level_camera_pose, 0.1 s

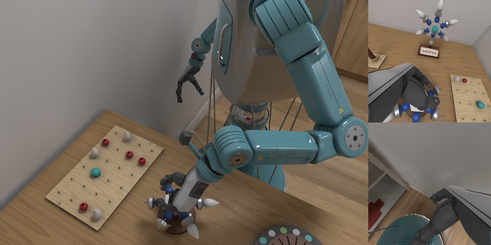R 29 1036 1093, 24 61 -75, -81 56 20, 96, tips 15 -12 123, 21 106 124, 4 106 125. L -50 711 421, -61 65 45, 16 -45 88, 16, tips 15 -25 124, 15 -69 126, 6 -43 73. Base. Camera 1598, 0 74 67, 100 0 0
R507759523524561425419556520096t500500500i500500500m500500500 L488678355439565545516455588016t500500500i500500500m500500500 B500500500

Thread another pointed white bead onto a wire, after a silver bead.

L475679357441571538522469592016t500499500m500500501
